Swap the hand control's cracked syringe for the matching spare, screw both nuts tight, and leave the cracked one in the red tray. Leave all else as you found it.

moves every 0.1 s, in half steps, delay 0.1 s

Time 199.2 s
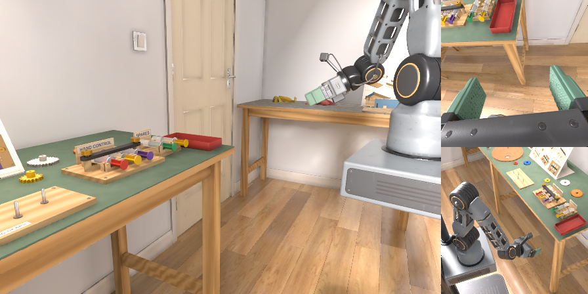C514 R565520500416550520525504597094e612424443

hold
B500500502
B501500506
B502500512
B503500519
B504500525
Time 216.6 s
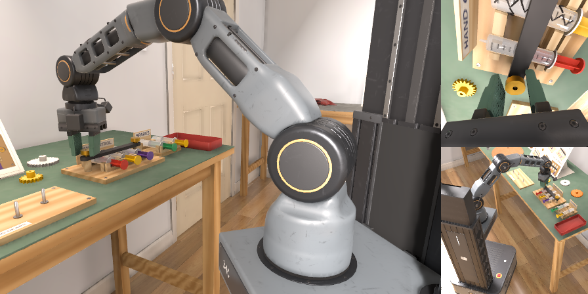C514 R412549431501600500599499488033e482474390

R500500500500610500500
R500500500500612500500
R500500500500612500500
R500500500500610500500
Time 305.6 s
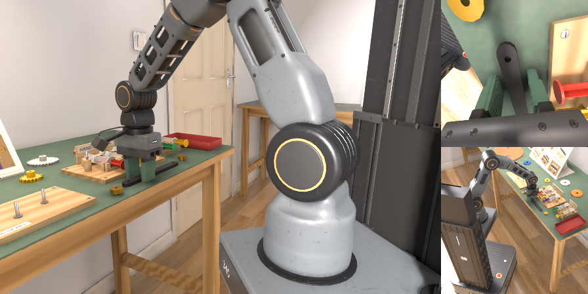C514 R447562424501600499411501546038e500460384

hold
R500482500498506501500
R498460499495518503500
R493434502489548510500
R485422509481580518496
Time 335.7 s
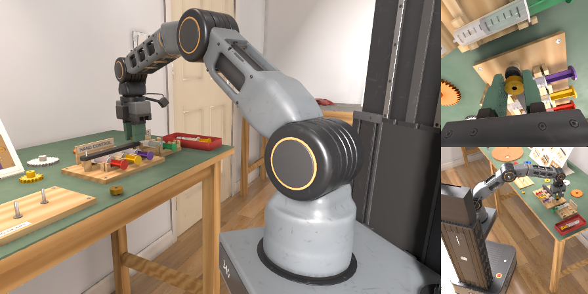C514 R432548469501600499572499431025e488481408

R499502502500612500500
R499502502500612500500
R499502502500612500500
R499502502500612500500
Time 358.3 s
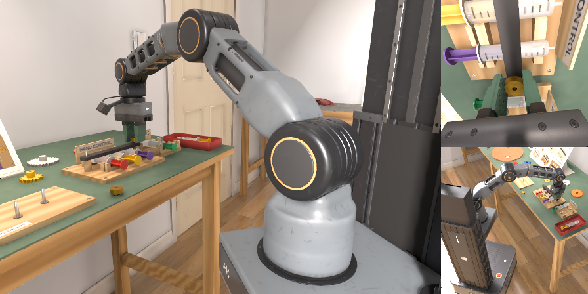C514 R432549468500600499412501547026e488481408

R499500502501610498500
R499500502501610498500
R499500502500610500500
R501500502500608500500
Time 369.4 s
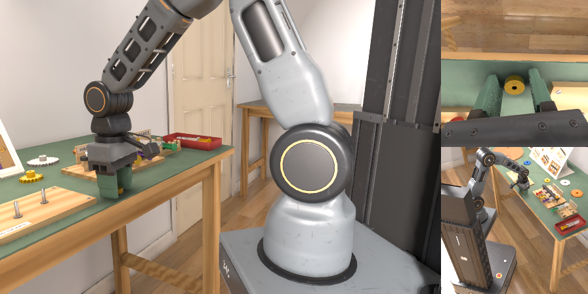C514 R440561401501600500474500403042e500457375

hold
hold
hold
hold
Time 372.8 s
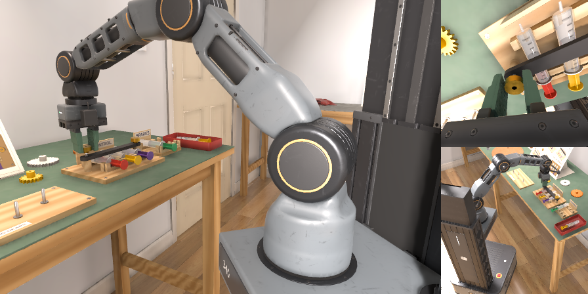C514 R412547431501600500570500571025e482473390

R500506500
hold
hold
R500500500500546500500
R500500500500592500500
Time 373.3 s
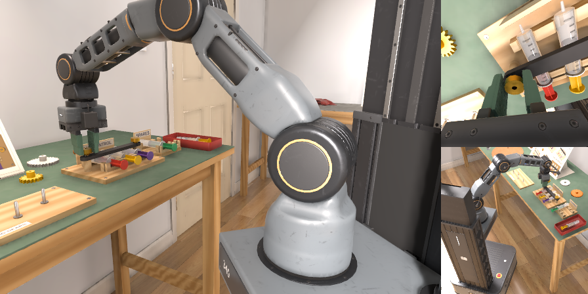C514 R413548431501600500570500571025e482473390

R500500500500612500500
R500500500500612500500
R500500500500612500500
R500500500500612500500
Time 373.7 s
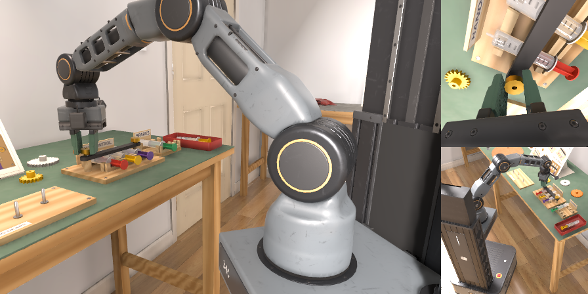C514 R413548431501600500600499495025e482473390

R500500500500612500500
R500500500500612500500
R500500500500614500500
R500500500500612500500
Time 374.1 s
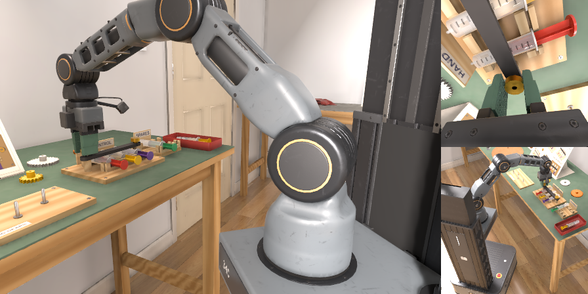C514 R413548431501600500571499430025e482473390

R500500500500610500500
R500500500500614500500
R500500500500612500500
R500500500500614500500
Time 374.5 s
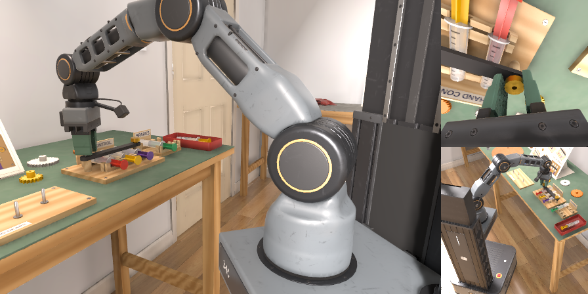C514 R413548431501600500497500400025e482473390

R500500500500610500500
R500500500500612500500
R500500500500614500500
R500500500500612500500
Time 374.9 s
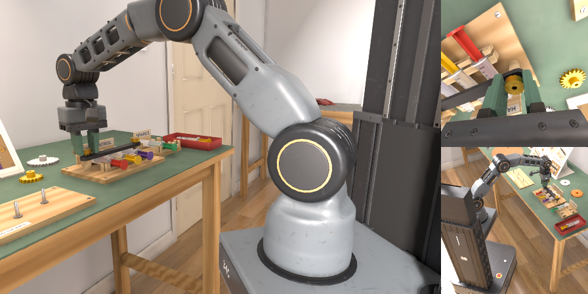C514 R413548431501600500424500436025e482473390

R499500502500612500500
R499500502500610500500
R499500502500612500500
R500500500500614500500
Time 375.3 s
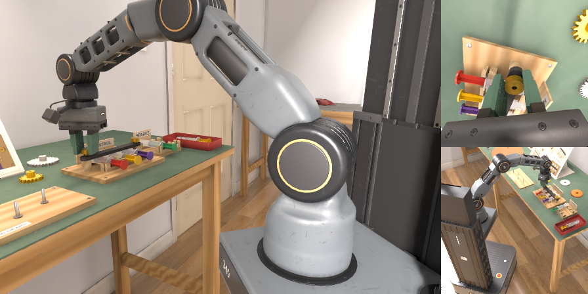C514 R413548431501600499403501523025e482474390

R500500500500612500500
R500500500500612500500
R499500502500612500500
R499500502500612500500
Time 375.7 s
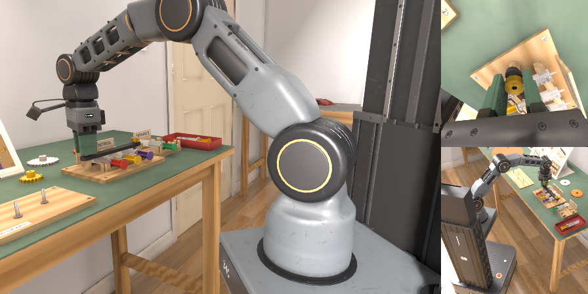C514 R413548431501600499451501587025e482474390

R499500502500614500500
R499502502500606500510
R499502502500566500508
R499500502500524500500
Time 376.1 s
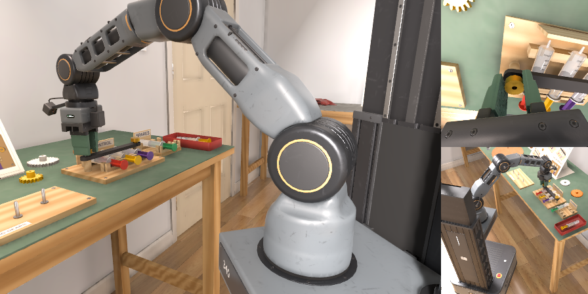C514 R413548431501600499520500598025e482474390

hold
hold
hold
hold
hold
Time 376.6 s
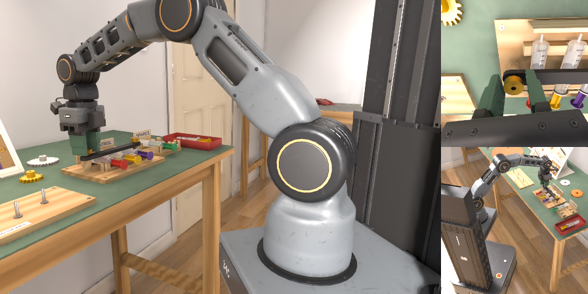C514 R412548431501600499531500595033e482474390

R500500500500454500500
R500500500500408500500
R500500500500390500500
R501500498500388500500
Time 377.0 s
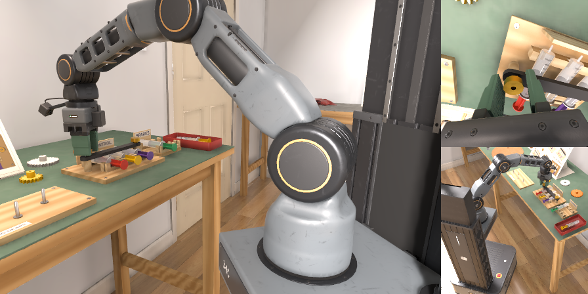C514 R412548431501600499489501599033e482474390

R501500498500388500500
R500500500500388500500
R500500500500390500500
R500500500500390500500
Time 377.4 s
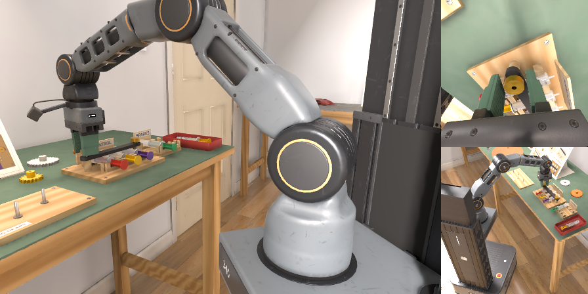C514 R413548431501600500419501559033e482474390

R498500499500390500500
R500500500500388500500
R500500500500388500500
R500498500500390500500
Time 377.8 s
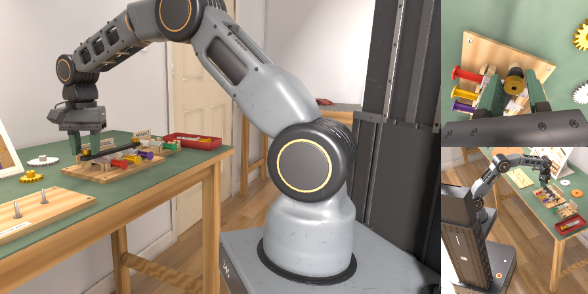C514 R412548431501600500404501471033e482473390

R500500500500390500500
R500500500500388500500
R500500500500388500500
R500500500500388500500
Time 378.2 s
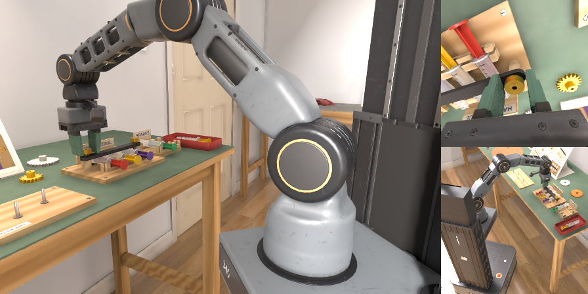C514 R412548431501600500447500415033e482473390

R500500500500388500500
R500500500500390500500
R500500500500390500500
R500500500500388500500
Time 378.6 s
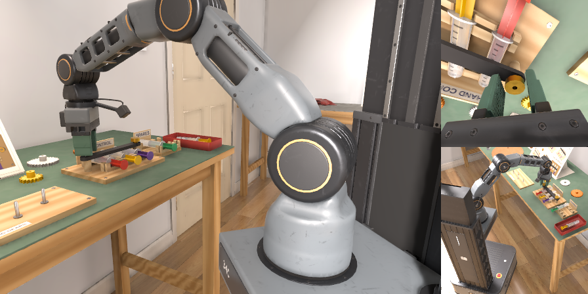C514 R412548431501600499526499403033e482473390

R500500500500388500500
R500500500500390500500
R500500500500388500500
R500498500500390500500
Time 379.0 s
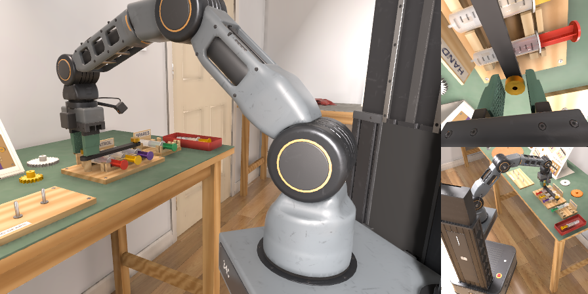C514 R412548431501600499589499454033e482474390

R500498500500390500500
R500500500500390500500
R500500500500390500500
R500500500499398502500
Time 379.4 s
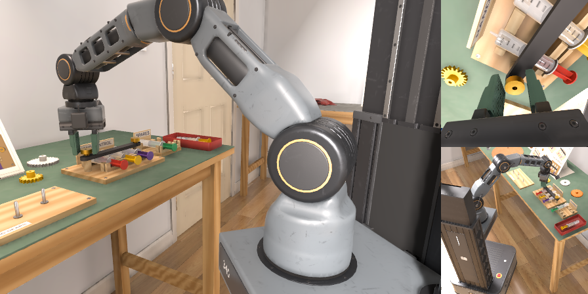C514 R412548431501600499594499534033e482474390

R500500500499436502500
R500500500500476500500
hold
R500500500500500500483
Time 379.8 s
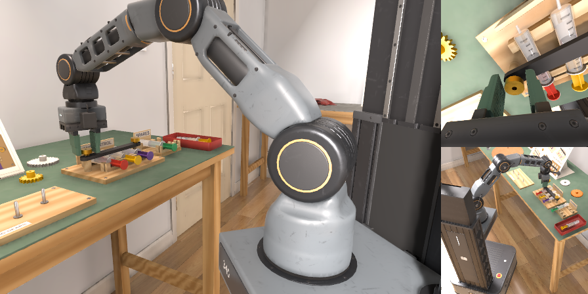C514 R412548431501600499574500567033e482474390

hold
hold
hold
hold
hold
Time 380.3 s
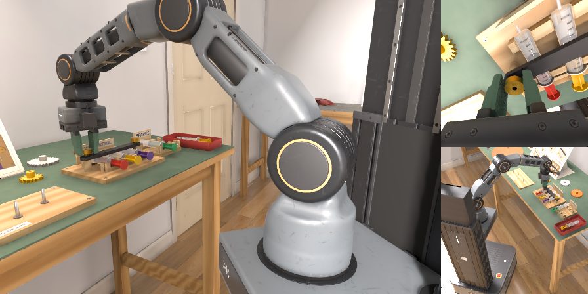C514 R412548431501600499574500567025e482474390

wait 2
R500500500500546500500
R500500500500592500500
R500500500500610500500
R500500500500610500500
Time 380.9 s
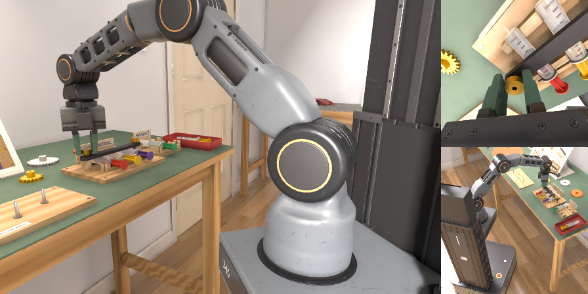C514 R412548431501600499595500530025e482474390

R500500500500612500500
R500500500500610500500
R498500499500610500500
R498500499500612500500
